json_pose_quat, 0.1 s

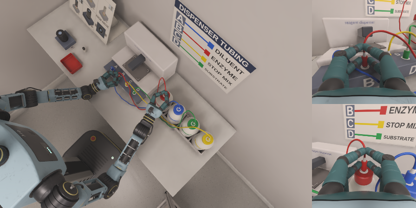R 652 -207 249, 98 19 11, 19 -98 8, 0, tips 19 -2 130, 19 8 131, -19 13 130, -19 -12 130. L 589 109 93, 92 -35 18, -34 -94 -6, 0, tips 19 2 131, 19 -7 132, -19 -11 130, -19 14 130. Base. Camera 393 -377 1197, 19 17 -97, 67 -74 1
{"right": {"position": [0.652, -0.207, 0.249], "rotation": [0.044, -0.662, -0.091, -0.742], "gripper": 0.000, "thumb": [0.019, -0.002, 0.130], "index": [0.019, 0.008, 0.131], "middle": [-0.019, 0.013, 0.130], "ring": [-0.019, -0.012, 0.130]}, "left": {"position": [0.589, 0.109, 0.093], "rotation": [0.113, 0.628, -0.134, 0.759], "gripper": 0.000, "thumb": [0.019, 0.002, 0.131], "index": [0.019, -0.007, 0.132], "middle": [-0.019, -0.011, 0.130], "ring": [-0.019, 0.014, 0.130]}, "base": [0.000, 0.000, 0.000]}

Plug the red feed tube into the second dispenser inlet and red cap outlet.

{"right": {"position": [0.653, -0.207, 0.236], "rotation": [0.045, -0.667, -0.090, -0.739], "thumb": [0.019, 0.022, 0.114], "index": [0.019, -0.029, 0.103], "middle": [-0.019, -0.022, 0.107], "ring": [-0.019, 0.021, 0.107]}, "left": {"position": [0.589, 0.109, 0.081], "rotation": [0.113, 0.632, -0.134, 0.754], "thumb": [0.019, -0.023, 0.113], "index": [0.019, 0.031, 0.103], "middle": [-0.019, 0.024, 0.106], "ring": [-0.019, -0.021, 0.108]}}
